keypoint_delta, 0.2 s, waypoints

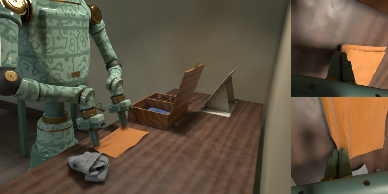R -177 493 957, 26 96 -12, 89 -29 -36, 2. L -77 493 1182, 27 95 -13, 88 -30 -38, 2. Base. Camera 516, 2 28 96, 100 -7 0

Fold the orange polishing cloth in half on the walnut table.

R500500500479508509522494491 L499499501517495492485506506 B500500500
